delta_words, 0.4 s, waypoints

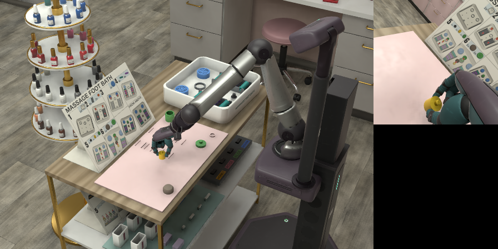R -97 1409 1686, 0 100 0, -97 0 23, 9, tips 15 30 124, 15 65 125, 7 44 69, -10 40 60, -21 39 55. Base. Camera 1474, 0 60 80, 100 0 0

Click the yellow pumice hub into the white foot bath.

R right 46 up 44 away 97 tipaway 0 close 9t503524491i504476491m500500496r500501496l500501497 B500500500
